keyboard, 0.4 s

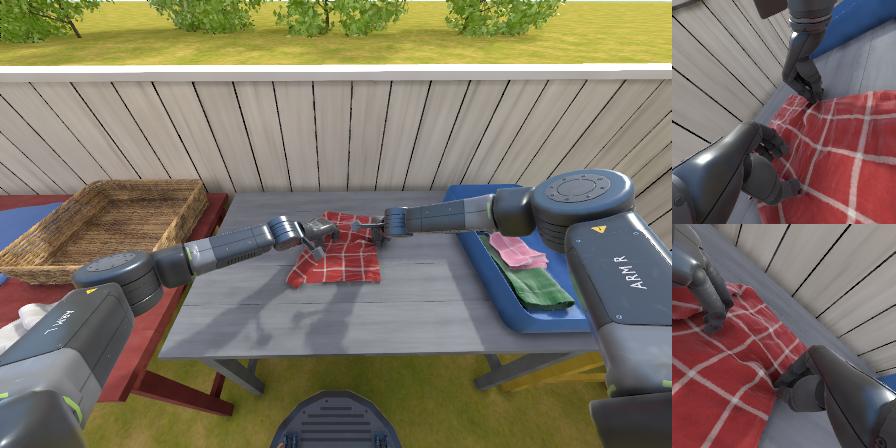R 135 587 492, 0 100 -1, -4 1 100, 0, tips 13 45 124, 21 52 126, 4 48 125, -13 47 121, -28 49 109. L -25 581 479, 16 97 18, -64 24 -73, 40, tips 16 -20 125, 21 -75 125, 4 -75 126, -13 -76 121, -28 -77 109. Base. Head 0 43. Camera 1383, 0 71 70, 100 0 0

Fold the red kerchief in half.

L> a21 w6 q3 z5 thumb -1 2 0
